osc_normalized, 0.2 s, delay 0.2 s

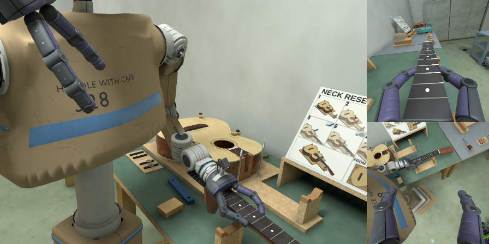R 232 -165 535, 32 46 -83, 69 -71 -13, 126, tips 0 -74 146, 0 74 147. L 375 170 162, 91 -32 -27, -35 -93 -9, 44, tips 0 30 146, 0 -30 146. Base. Camera 528 -397 612, -51 79 -35, 83 56 4

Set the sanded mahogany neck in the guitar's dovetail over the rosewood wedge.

[-0.001, 0.008, 0.001, 0.000, 0.000, 0.000, -1.00, 0.000, 0.000, 0.000, 0.000, 0.000, 0.000, 0.015, 0.268, 0.092, -0.039, -0.013, -0.001, 0.54, 0.000, 0.000, 0.000, 0.000, 0.000, 0.000, 0.000, 0.000, 0.000]
